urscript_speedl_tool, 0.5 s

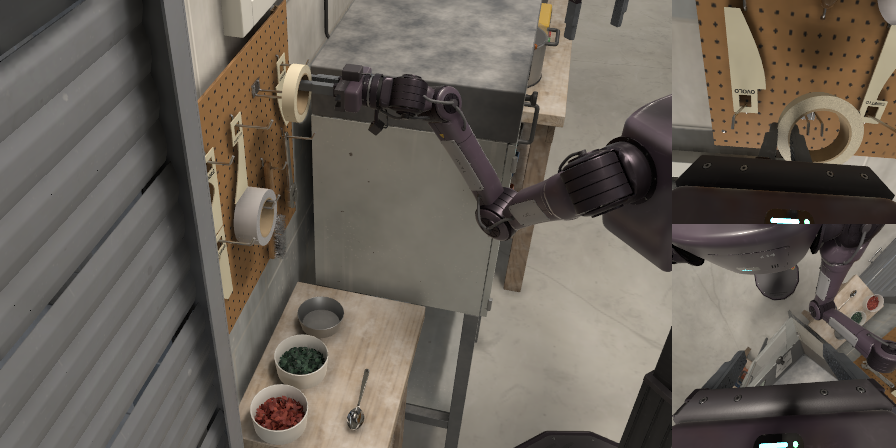R 493 608 1362, 0 100 0, -87 0 -49, 110. L -61 721 1352, -96 1 27, -27 0 -96, 16. Camera 1422, 0 63 78, 100 0 0

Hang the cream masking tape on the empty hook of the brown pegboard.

speedl(in_tool([0.000, -0.001, 0.000, 0.00, 0.00, 0.00]), a=5) # right
rq_move(0) # right
speedl(in_tool([0.010, 0.002, 0.082, 0.00, 0.00, 0.00]), a=5) # left
rq_move(255) # left
